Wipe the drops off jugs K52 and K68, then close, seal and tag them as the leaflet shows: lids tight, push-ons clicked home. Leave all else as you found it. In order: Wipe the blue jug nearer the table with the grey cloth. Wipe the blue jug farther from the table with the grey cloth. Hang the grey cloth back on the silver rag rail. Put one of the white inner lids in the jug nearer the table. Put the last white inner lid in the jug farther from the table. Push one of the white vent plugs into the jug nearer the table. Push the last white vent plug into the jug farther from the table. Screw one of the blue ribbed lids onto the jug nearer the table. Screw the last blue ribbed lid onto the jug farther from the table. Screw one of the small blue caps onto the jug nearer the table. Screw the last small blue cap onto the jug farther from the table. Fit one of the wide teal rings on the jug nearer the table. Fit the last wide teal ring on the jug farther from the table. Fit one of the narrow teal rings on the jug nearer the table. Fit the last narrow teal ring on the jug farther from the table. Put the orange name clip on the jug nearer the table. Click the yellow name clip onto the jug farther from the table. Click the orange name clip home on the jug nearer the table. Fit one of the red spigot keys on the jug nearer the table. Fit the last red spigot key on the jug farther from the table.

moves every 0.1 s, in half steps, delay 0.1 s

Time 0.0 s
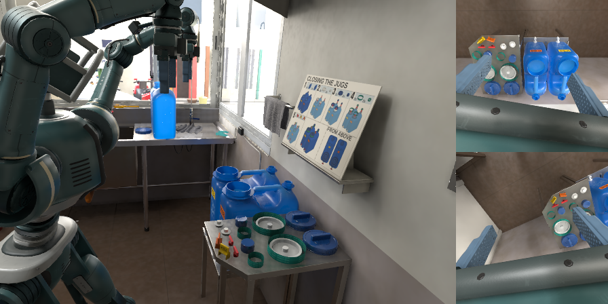C518 R459521439500600500497500600110e412495389 L460524537500600500498500600110e394505545

hold
R500506500 L500506500
R500518500e500518500 L500518500e500518500
R500534500e500536500 L500534500e500536500
R500548500e501544498 L500548500e499546502
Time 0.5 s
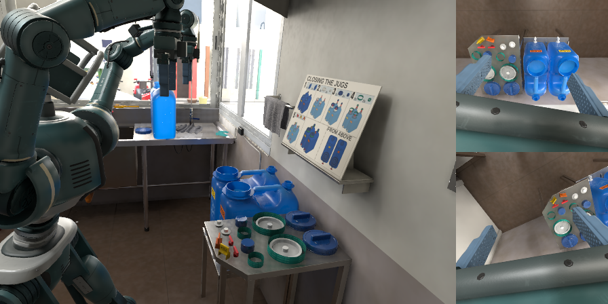C518 R459525439500600500497500600110e412498388 L460528537500600500498500600110e394509545

R500552500e500542496 L500552500e497546505
R500548500e499542497 L500548500e499544502
R500542500e500542500 L500542500e500542500
R500540500e500542500 L500540500e501540498
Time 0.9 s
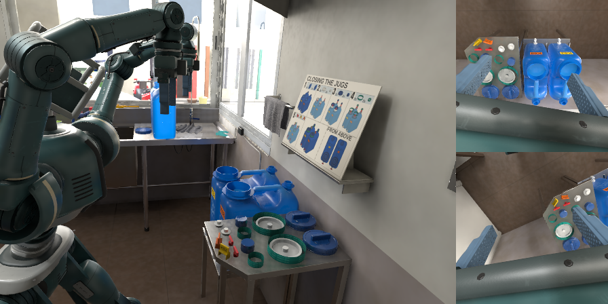C518 R459535439500600500497500600110e412507388 L460539537500600500498500600110e393518545

R500536500e501542503 L500536500e502540496
R500524500e501538507 L500524500e504532493
hold
hold
